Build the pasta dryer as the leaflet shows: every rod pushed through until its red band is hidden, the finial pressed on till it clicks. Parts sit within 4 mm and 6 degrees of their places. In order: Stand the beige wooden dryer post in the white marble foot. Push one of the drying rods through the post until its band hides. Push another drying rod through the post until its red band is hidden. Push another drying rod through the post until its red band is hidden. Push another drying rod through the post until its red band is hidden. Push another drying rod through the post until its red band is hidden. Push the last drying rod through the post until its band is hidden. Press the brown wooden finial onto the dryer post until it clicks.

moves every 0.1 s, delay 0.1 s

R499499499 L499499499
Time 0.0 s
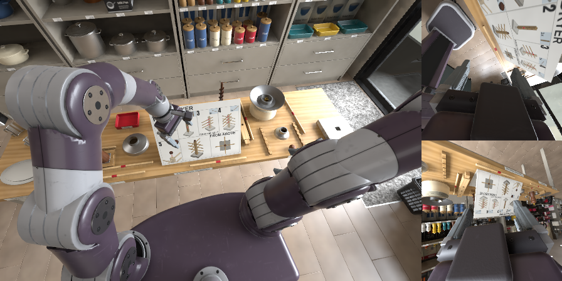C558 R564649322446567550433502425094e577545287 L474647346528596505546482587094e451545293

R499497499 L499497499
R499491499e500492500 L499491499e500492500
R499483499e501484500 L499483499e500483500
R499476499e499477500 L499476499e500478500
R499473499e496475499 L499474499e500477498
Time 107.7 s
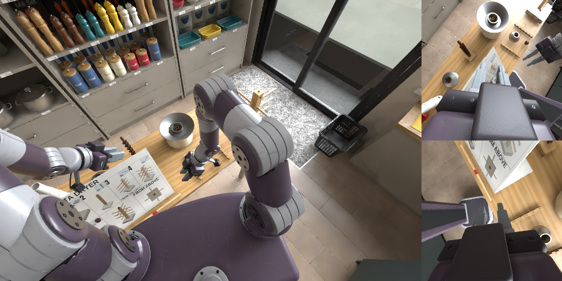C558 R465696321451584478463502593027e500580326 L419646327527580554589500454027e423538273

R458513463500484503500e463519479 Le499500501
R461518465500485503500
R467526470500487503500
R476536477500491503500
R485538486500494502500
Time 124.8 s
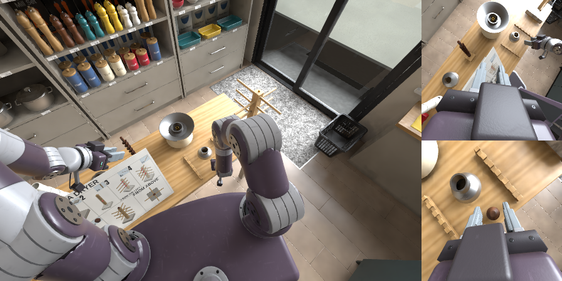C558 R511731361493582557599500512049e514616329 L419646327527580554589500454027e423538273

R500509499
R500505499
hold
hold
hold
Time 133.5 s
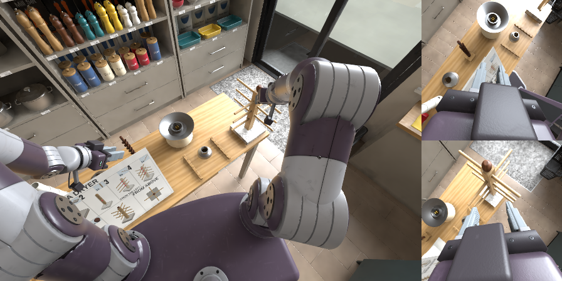C558 R555636379505581558600500492062e541545294 L419645327527580554589500454027e423538273

R500500494e500496498
hold
hold
hold
hold
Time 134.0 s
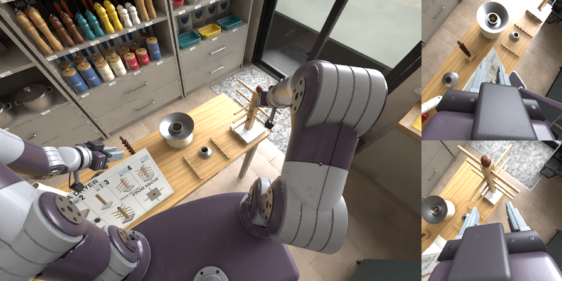C558 R555636377505582557600500492062e541545293 L419645327527580554589500454027e423538273

hold
hold
hold
hold
hold
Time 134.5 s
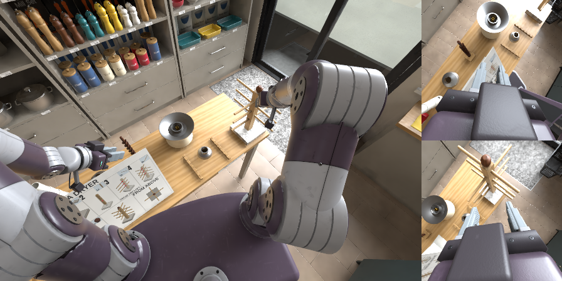C558 R555636377505582557600500492062e541545293 L419645327527580554589500454027e423538273

hold
hold
hold
hold
hold
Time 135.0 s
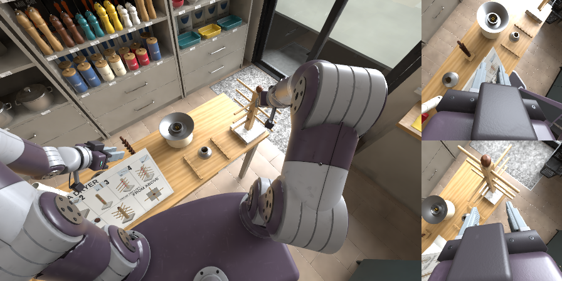C558 R555636377505582557600500492062e541545293 L419645327527580554589500454027e423538273

done
